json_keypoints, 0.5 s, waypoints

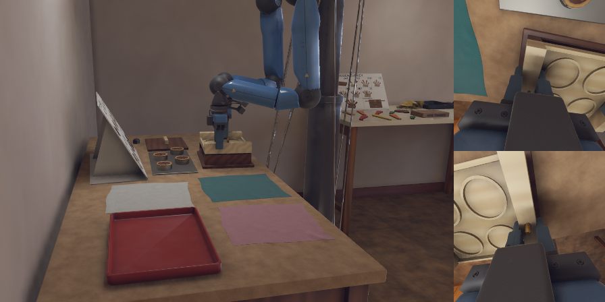R 294 -64 88, 0 0 -100, 0 -100 0, 26. L 342 138 87, 0 0 -100, 1 -100 0, 26. Base. Camera 546 1728 460, -14 -96 -24, -99 14 1
{"right": {"points": [294.2, -64.2, 207.6, 293.7, -41.2, 87.6, 293.9, -87.0, 87.5]}, "left": {"points": [341.6, 138.5, 207.3, 342.2, 115.4, 87.4, 342.0, 161.1, 87.3]}, "base": [0.0, 0.0, 0.000]}

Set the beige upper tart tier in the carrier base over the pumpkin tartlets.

{"right": {"points": [293.9, -64.0, 200.7, 293.5, -53.9, 80.7, 293.5, -73.9, 80.7]}, "left": {"points": [341.9, 138.6, 200.4, 342.3, 128.3, 80.4, 342.2, 148.3, 80.4]}, "base": [-0.1, 0.1, 0.000]}
